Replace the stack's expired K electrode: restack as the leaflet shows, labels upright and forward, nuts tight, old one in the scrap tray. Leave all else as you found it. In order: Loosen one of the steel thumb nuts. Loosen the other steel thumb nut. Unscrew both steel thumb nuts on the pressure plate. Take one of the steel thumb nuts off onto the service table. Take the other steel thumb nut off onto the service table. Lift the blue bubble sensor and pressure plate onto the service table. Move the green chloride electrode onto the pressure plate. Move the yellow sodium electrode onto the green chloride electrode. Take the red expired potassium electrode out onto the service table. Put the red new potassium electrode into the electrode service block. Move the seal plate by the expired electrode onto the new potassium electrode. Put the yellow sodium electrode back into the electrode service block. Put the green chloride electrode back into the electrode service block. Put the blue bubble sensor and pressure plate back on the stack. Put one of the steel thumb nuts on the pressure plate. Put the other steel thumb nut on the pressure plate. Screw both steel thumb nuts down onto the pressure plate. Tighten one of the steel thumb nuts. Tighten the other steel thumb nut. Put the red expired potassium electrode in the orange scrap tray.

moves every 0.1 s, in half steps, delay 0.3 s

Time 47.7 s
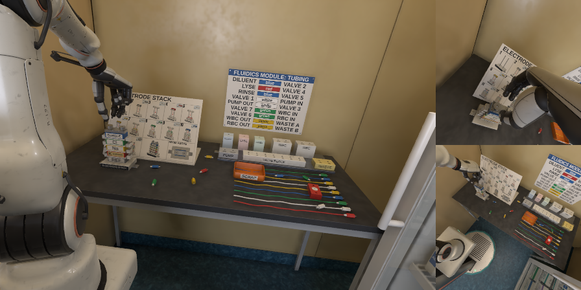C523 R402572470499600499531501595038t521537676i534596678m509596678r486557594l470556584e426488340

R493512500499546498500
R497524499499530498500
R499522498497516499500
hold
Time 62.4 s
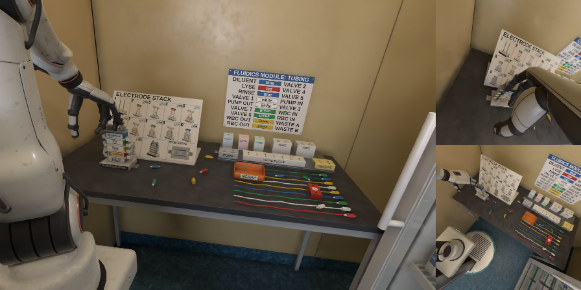C523 R393581450490599501545504589071t521505677i532618679m506577678r485638675l460647646e430488327

R484500534i500502500
R466498517i500502500r500503499
R457498503i502502500r502502499
R458498493i503498501r504498500
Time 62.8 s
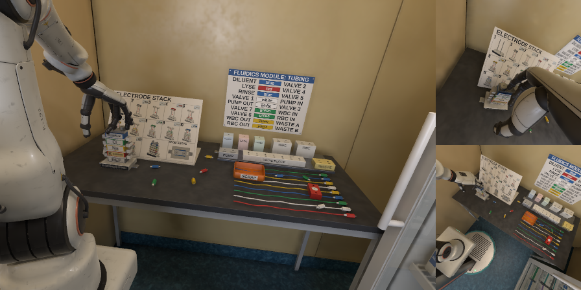C523 R400581455489599500545505589077t521505677i530630678m506577678r482649673l460647646e429488329

R466498476i504491501r506490503
R480498461i502484502r505483505
R503500453i499481502r500481504
R527500457i495483501r496491502
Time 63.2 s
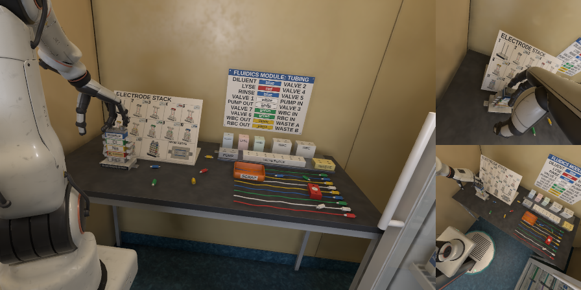C523 R393581458490599500545504589081t521505677i530638677m506577678r482658670l460647646e427488334

R545498478i497501500r496505499
R551498506i499510499r498510498
R535498532i500512499r499509498
R510500546i500507499
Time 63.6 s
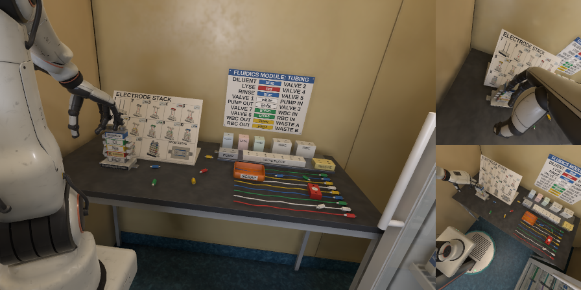C523 R393581450490599501545504589072t521505677i531619679m506577678r485638675l460647646e430488327

R485500536
R466498517i501503500r500502500
R459498502r502501500
R458498493i503498500r504497501
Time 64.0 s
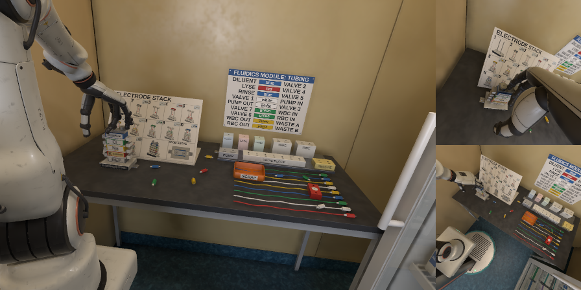C523 R400581455489599500545505589077t521505677i529629678m506577678r482649673l460647646e429488329

R466498476i504491501r506490502
R480498461i502485502r504485504
R502500451i499481502r500482504
R527500457i495482501r496491502
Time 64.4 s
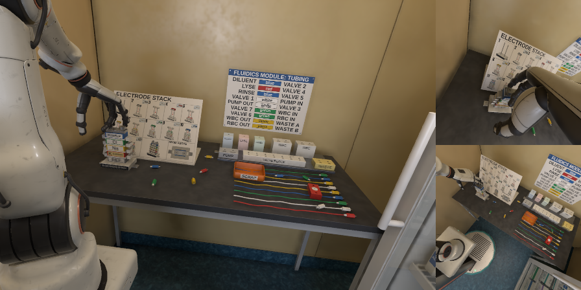C523 R393581458490599500545504589081t521505677i530638677m506577678r482657671l460647646e427488334

R547498480i496498500r496504499
R551498506i498510499r498510498
R534498531i500513499r499509498
R512500545
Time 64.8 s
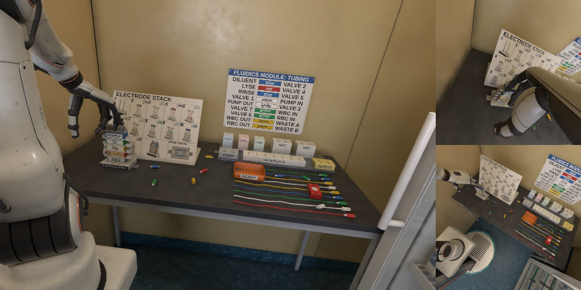C523 R393581450490599501545504589072t521505677i531618679m506577678r485639675l460647646e430488327

R485500536i501504500
R466500517r500502500
R456498502r502501500
R460498492i502496500r504497501
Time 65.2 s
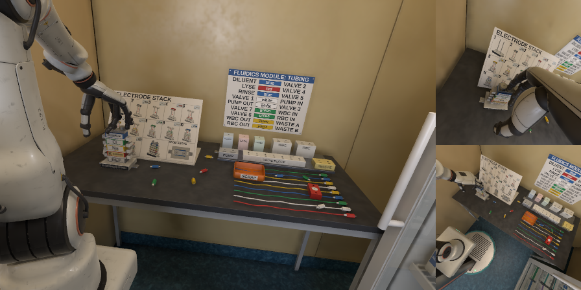C523 R400581455489599500545505589077t521505677i529630678m506577678r482649673l460647646e429488329

R466498476i502490501r506489502
R480498461i502485502r504485504
R504498450i499481502r500483504
R529498456i495483501r497495501
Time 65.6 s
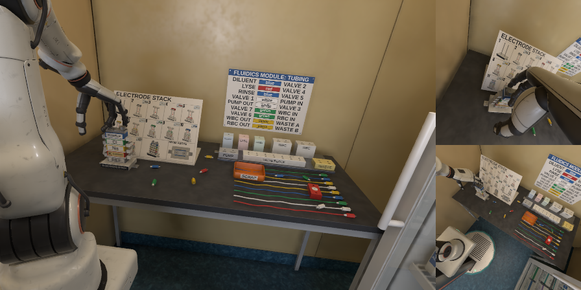C523 R393581458490599500545504589081t521505677i530638677m506577678r482657671l460647646e427488334

R545498481i497501500r496505499
R549500507i499510499r497509498
R535500532i501512499r499507498
R512500545i501507499r500504499
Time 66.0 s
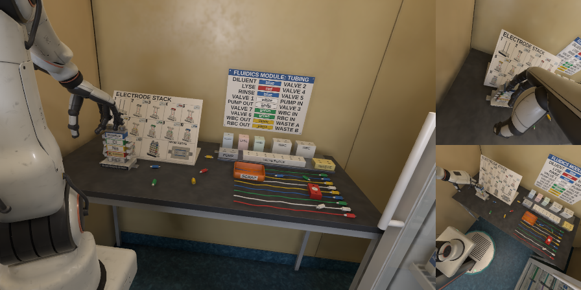C523 R393581450490599501545504589071t521505677i530618679m506577678r485639675l460647646e430488327

R484498534
R466498517i500502500
R459498502i501501500
R458498493i502497501r503496501
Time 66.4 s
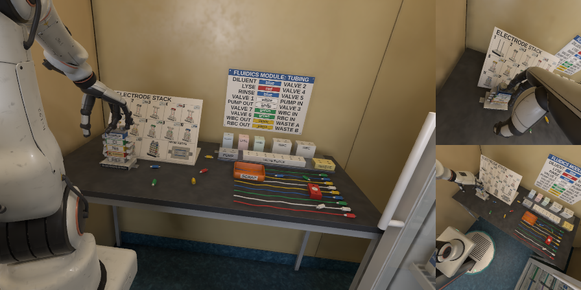C523 R400581455489599500545505589077t521505677i530629678m506577678r482649673l460647646e429488329

R464498478i503490502r505489503
R480498461i502483502r504482504
R504498450i499481502r501481504
R525500453i496485500r498492502
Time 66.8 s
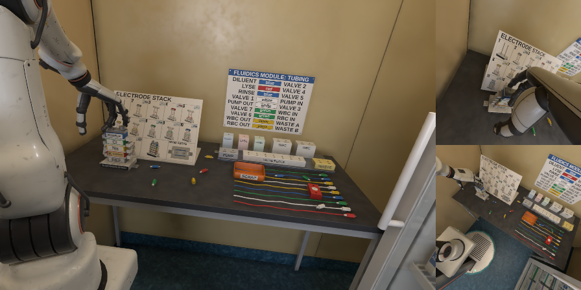C523 R393581458490599500545504589081t521505677i530638677m506577678r482657671l460647646e427488334

R521498473i498503499r497506499
Ri499511499r497511498
Ri500512499r499510498
hold
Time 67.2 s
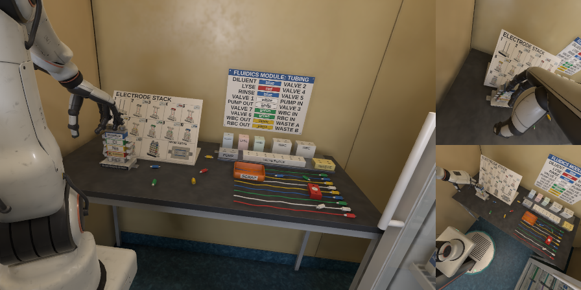C523 R393581450490599501545504589071t521505677i531618679m506577678r485637675l460647646e430488327

R504500500i500503500
R525498506
R543498515
R536498534r499502499
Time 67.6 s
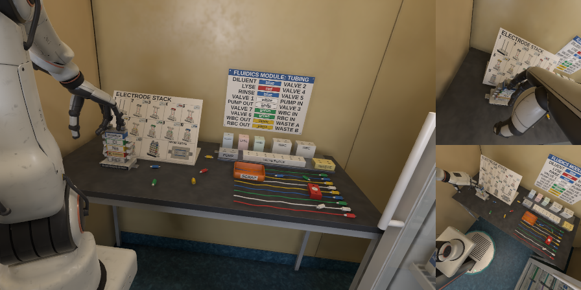C523 R393581449490599501545504589077t521505677i530630678m506577678r483649673l460647646e431488326

R513500546
R485500536
R466498517
R461498501i501499500r502498501
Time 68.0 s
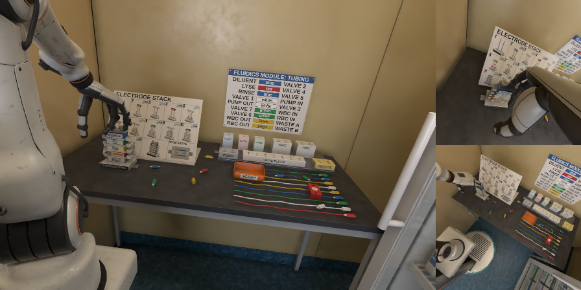C523 R400581452489599500545505589078t521505677i530631678m506577678r482650673l460647646e430488327

R460498492i503495500r504494502
R466498476i503488501r506487504
R480498461i502483502r504482504
R504500450i499482501r500481504
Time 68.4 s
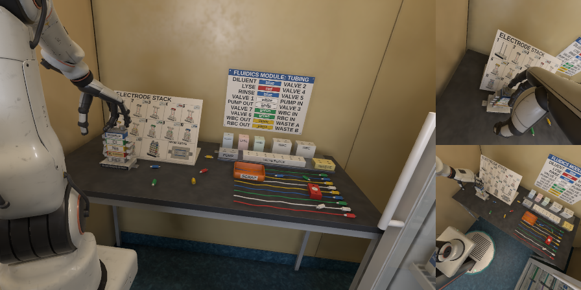C523 R395581458490599500546505589081t521505677i529637677m506577678r480656671l460647646e428488333

R527500457i495487501r497496501
R545498481i497504500r496508498
R552498507i499511500r497512497
R535498532i501512499r499509498
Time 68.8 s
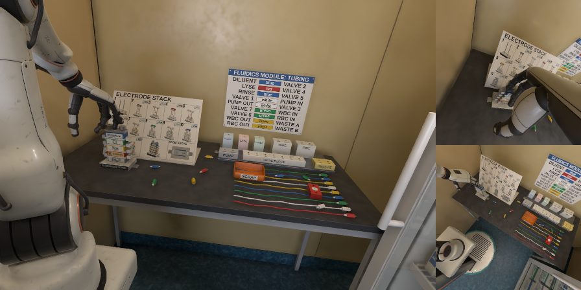C523 R391581452490599501545504589073t521505677i532621679m506577678r486638675l460647646e429488329

R512500545
R484500534
R465498515i500502500r500501500
R459498502r501500500
